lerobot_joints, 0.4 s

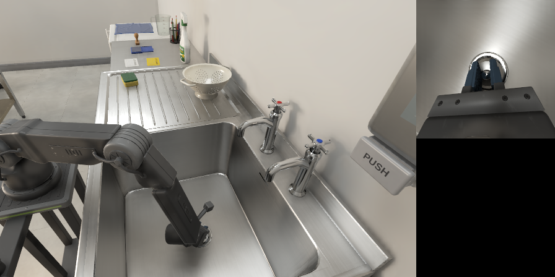R joints 29 75 86 88 35 31, 441 -125 37, 50 39 -78, 61 -79 0, 19. Camera 318 -528 803, 25 73 -64, 96 -29 4
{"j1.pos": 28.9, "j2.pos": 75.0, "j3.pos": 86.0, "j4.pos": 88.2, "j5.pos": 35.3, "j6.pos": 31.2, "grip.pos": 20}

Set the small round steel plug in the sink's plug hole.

{"j1.pos": 28.9, "j2.pos": 75.6, "j3.pos": 85.6, "j4.pos": 88.5, "j5.pos": 35.2, "j6.pos": 30.8, "grip.pos": 0}
